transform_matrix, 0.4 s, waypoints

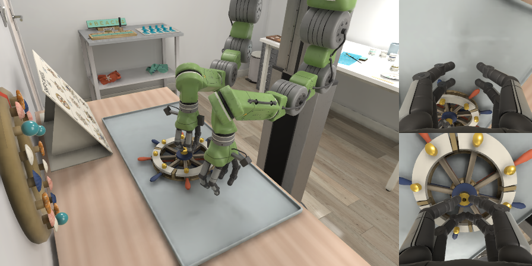R 502 93 65, 0 0 -100, -81 -59 0, 12, tips 19 -15 145, 18 13 146, -18 4 145, -18 -5 145. L 511 301 72, 0 0 -100, 97 26 0, 40, tips 19 28 147, 18 -28 147, -18 -28 146, -18 28 146. Base. Camera 877 795 630, -43 -73 -54, -87 50 3
right matrix: 0.586 -0.810 0.001 0.502 -0.810 -0.586 -0.004 0.093 0.004 0.002 -1.000 0.065; gripper: 0.012; thumb: 0.019 -0.015 0.145; index: 0.018 0.013 0.146; middle: -0.018 0.004 0.145; ring: -0.018 -0.005 0.145
left matrix: -0.256 0.967 0.003 0.511 0.967 0.256 -0.002 0.301 -0.003 0.003 -1.000 0.072; gripper: 0.040; thumb: 0.019 0.028 0.147; index: 0.018 -0.028 0.147; middle: -0.018 -0.028 0.146; ring: -0.018 0.028 0.146
base: 0.000 0.000 0.000

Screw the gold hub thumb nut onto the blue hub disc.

right matrix: -0.340 -0.940 0.000 0.517 -0.940 0.340 -0.001 0.096 0.001 -0.001 -1.000 0.064; gripper: 0.000; thumb: 0.018 0.017 0.125; index: 0.018 -0.030 0.112; middle: -0.018 -0.038 0.109; ring: -0.018 0.037 0.109
left matrix: -0.256 0.967 0.003 0.512 0.967 0.256 -0.001 0.301 -0.002 0.003 -1.000 0.072; thumb: 0.018 0.028 0.147; middle: -0.018 -0.028 0.147; ring: -0.018 0.028 0.147
